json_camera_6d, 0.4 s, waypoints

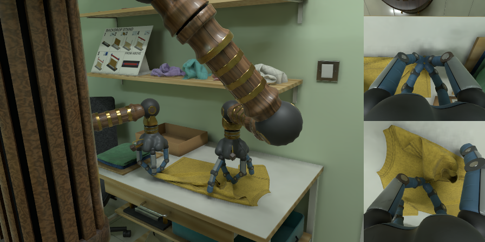R 198 234 1230, 4 96 27, -60 -19 77, 0, tips 0 -10 174, 116 0 177, 0 7 173, -116 0 177. L -121 218 1351, 4 96 28, -99 7 -11, 5, tips 0 12 175, 13 0 174, 1 -12 174, -13 0 174. Base. Camera 617, -4 -96 -28
{"right": {"position": [0.198, 0.234, 1.230], "rotation": [-0.798, 0.191, -0.572, -0.602, -0.193, 0.775], "gripper": 0.000, "thumb": [0.000, -0.010, 0.174], "index": [0.116, 0.000, 0.177], "middle": [0.000, 0.007, 0.173], "ring": [-0.116, 0.000, 0.177]}, "left": {"position": [-0.121, 0.218, 1.351], "rotation": [0.122, 0.271, -0.955, -0.992, 0.071, -0.107], "gripper": 0.005, "thumb": [0.000, 0.012, 0.175], "index": [0.013, 0.000, 0.174], "middle": [0.001, -0.012, 0.174], "ring": [-0.013, 0.000, 0.174]}, "base": [0.000, 0.000, 0.000]}

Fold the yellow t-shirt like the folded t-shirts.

{"right": {"position": [0.200, 0.238, 1.235], "rotation": [-0.804, 0.190, -0.563, -0.594, -0.203, 0.779], "gripper": 0.000, "thumb": [0.000, 0.005, 0.164], "index": [0.116, 0.000, 0.177], "middle": [0.000, -0.013, 0.158], "ring": [-0.115, 0.000, 0.177]}, "left": {"position": [-0.119, 0.218, 1.352], "rotation": [0.112, 0.273, -0.956, -0.993, 0.069, -0.096], "gripper": 0.000, "thumb": [0.000, -0.002, 0.165], "index": [-0.011, 0.000, 0.158], "middle": [0.000, 0.010, 0.159], "ring": [0.009, 0.000, 0.158]}, "base": [0.000, 0.000, -0.001]}
